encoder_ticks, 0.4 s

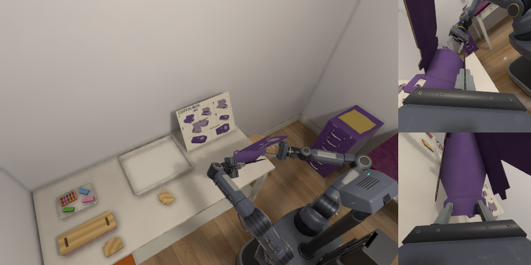R joints 84 50 96 123 13 2 36, 504 -185 154, 76 64 -8, 36 -33 87, 61. L joints -1 24 3 77 42 84 41, 486 67 222, -7 -88 -46, -71 37 -59, 1. Torso joints 291. Base. Camera 93 715 1319, 50 -41 -76, -61 -79 3
3004,2622,3136,3443,2201,2070,2457,61,2034,2317,2079,2927,2523,2998,2517,1,291,0,0,2048

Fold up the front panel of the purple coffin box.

3004,2620,3135,3443,2199,2071,2455,52,2057,2312,2102,2944,2516,2995,2344,0,291,0,0,2048
